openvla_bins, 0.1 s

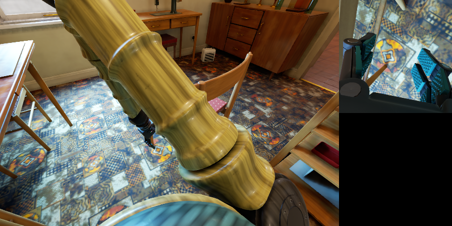R -74 152 813, 31 61 73, -68 68 -28, 73. Base. Head -40 43. Camera 1087, 0 -73 -68

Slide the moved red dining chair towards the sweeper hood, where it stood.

120 117 115 125 122 134 200 128 128 128 128 128
